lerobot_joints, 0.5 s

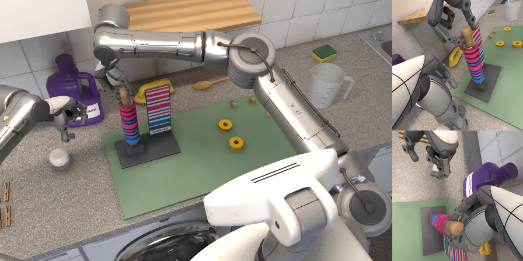R joints 109 19 -84 60 106 -81 16, 694 84 298, -28 -37 -88, 63 63 -46, 26, tips 15 29 134, 26 71 135, 6 73 135, -11 46 60. L joints 71 72 -57 105 106 -58 7, 653 236 245, -18 -19 -97, -72 69 0, 23, tips 15 -23 122, 17 -78 124, 7 -48 80, -11 -44 71. Torso joints 797. Camera -78 221 1054, 57 -28 -77, -41 -91 3
{"right_j1.pos": 109.2, "right_j2.pos": 18.6, "right_j3.pos": -84.5, "right_j4.pos": 60.1, "right_j5.pos": 106.2, "right_j6.pos": -80.8, "right_j7.pos": 15.8, "right_grip.pos": 25, "right_thumb_x.pos": 15.1, "right_thumb_y.pos": 29.3, "right_thumb_z.pos": 134.1, "right_index_x.pos": 25.7, "right_index_y.pos": 71.0, "right_index_z.pos": 135.1, "right_middle_x.pos": 6.2, "right_middle_y.pos": 72.7, "right_middle_z.pos": 135.0, "right_ring_x.pos": -11.0, "right_ring_y.pos": 46.5, "right_ring_z.pos": 60.0, "left_j1.pos": 70.7, "left_j2.pos": 72.0, "left_j3.pos": -57.3, "left_j4.pos": 104.5, "left_j5.pos": 105.9, "left_j6.pos": -57.8, "left_j7.pos": 6.8, "left_grip.pos": 22, "left_thumb_x.pos": 15.2, "left_thumb_y.pos": -23.5, "left_thumb_z.pos": 122.2, "left_index_x.pos": 17.3, "left_index_y.pos": -78.1, "left_index_z.pos": 123.9, "left_middle_x.pos": 6.6, "left_middle_y.pos": -47.5, "left_middle_z.pos": 79.7, "left_ring_x.pos": -10.8, "left_ring_y.pos": -43.5, "left_ring_z.pos": 71.0, "t1.pos": 796.6}

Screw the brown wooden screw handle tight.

{"right_j1.pos": 113.4, "right_j2.pos": 18.3, "right_j3.pos": -93.7, "right_j4.pos": 60.1, "right_j5.pos": 110.0, "right_j6.pos": -84.1, "right_j7.pos": 68.9, "right_grip.pos": 11, "right_thumb_x.pos": 15.1, "right_thumb_y.pos": 46.3, "right_thumb_z.pos": 129.1, "right_index_x.pos": 24.6, "right_index_y.pos": 63.5, "right_index_z.pos": 133.0, "right_middle_x.pos": 6.1, "right_middle_y.pos": 63.3, "right_middle_z.pos": 132.0, "right_ring_x.pos": -11.0, "right_ring_y.pos": 45.7, "right_ring_z.pos": 60.6, "left_j1.pos": 70.6, "left_j2.pos": 72.0, "left_j3.pos": -57.4, "left_j4.pos": 104.5, "left_j5.pos": 105.9, "left_j6.pos": -57.8, "left_j7.pos": 6.8, "left_grip.pos": 22, "left_thumb_x.pos": 15.0, "left_thumb_y.pos": -23.2, "left_thumb_z.pos": 122.2, "left_index_x.pos": 17.3, "left_index_y.pos": -77.7, "left_index_z.pos": 123.9, "left_middle_x.pos": 6.6, "left_middle_y.pos": -47.6, "left_middle_z.pos": 79.7, "left_ring_x.pos": -10.7, "left_ring_y.pos": -43.5, "left_ring_z.pos": 70.9, "t1.pos": 797.3}
